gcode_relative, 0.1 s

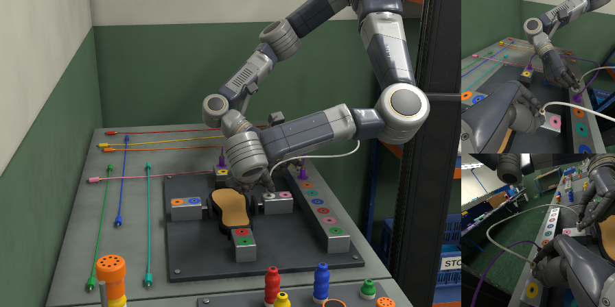R 237 203 73, -81 -25 -54, -27 96 -4, 0, tips 11 36 124, 18 57 126, 7 45 63, -10 43 56, -22 42 51. L 296 354 77, -49 -46 -74, -71 70 4, 1, tips 13 -35 124, 17 -57 125, 6 -45 63, -10 -43 56, -22 -42 51. Base. Camera 228 1432 593, 13 -92 -38, -99 -13 0

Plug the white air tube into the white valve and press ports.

T1 G91 G1 X-0.7 Y0.0 Z-1.7 A-0.2 B0.4 C-0.1 S0.0
T2 G91 G1 X0.0 Y0.3 Z-0.6 A0.0 B0.0 C0.0 S0.5
